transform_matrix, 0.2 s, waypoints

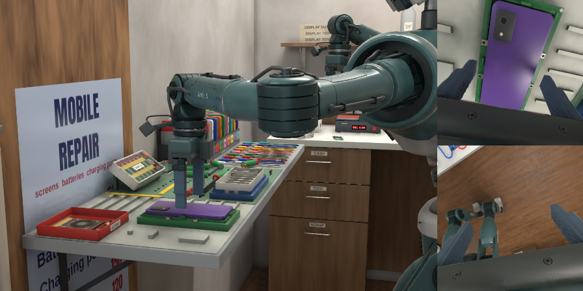R 346 -348 1101, 1 0 -100, 0 -100 0, 110. L 391 391 953, 0 1 -100, 26 -97 -1, 92. Base. Camera -188 1239 1230, 51 -84 -17, -86 -52 -1
right matrix: 1.000 0.001 0.012 0.346 0.001 -1.000 0.003 -0.348 0.012 -0.003 -1.000 1.101; gripper: 0.110
left matrix: 0.967 0.256 0.004 0.391 0.256 -0.967 0.006 0.391 0.005 -0.005 -1.000 0.953; gripper: 0.092
base: 0.000 0.000 0.000

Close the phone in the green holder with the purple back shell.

right matrix: 1.000 -0.001 0.000 0.346 -0.001 -1.000 0.000 -0.348 0.000 0.000 -1.000 1.101
left matrix: 0.967 0.254 0.004 0.376 0.254 -0.967 0.007 0.391 0.006 -0.006 -1.000 0.985; gripper: 0.100
base: 0.001 0.000 0.000
